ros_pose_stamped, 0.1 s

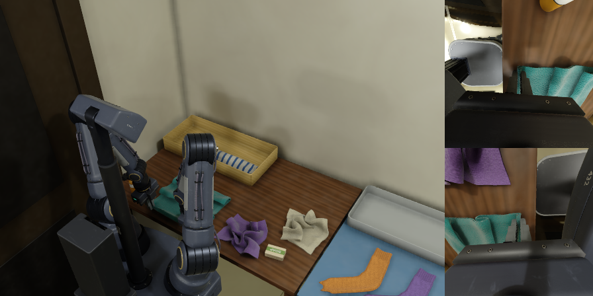R 280 -4 18, 14 0 -99, -99 0 -14, 6. L 281 232 17, 14 0 -99, 99 0 14, 6. Base. Camera -607 -828 1376, 62 47 -63, 57 -82 -5
right_pose: {position: {x: 0.2799, y: -0.0043, z: 0.0178}, orientation: {x: -0.704, y: 0.707, z: -0.048, w: 0.049}}
right_gripper: {position: 0.0062}
left_pose: {position: {x: 0.2807, y: 0.2320, z: 0.0167}, orientation: {x: 0.707, y: 0.704, z: 0.049, w: 0.050}}
left_gripper: {position: 0.0059}
base: {forward: 0.0000, left: 0.0000, turn_left: 0.000}

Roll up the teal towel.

right_pose: {position: {x: 0.2807, y: -0.0042, z: 0.0157}, orientation: {x: -0.704, y: 0.707, z: -0.047, w: 0.048}}
right_gripper: {position: 0.0053}
left_pose: {position: {x: 0.2813, y: 0.2324, z: 0.0163}, orientation: {x: 0.707, y: 0.704, z: 0.049, w: 0.049}}
left_gripper: {position: 0.0052}
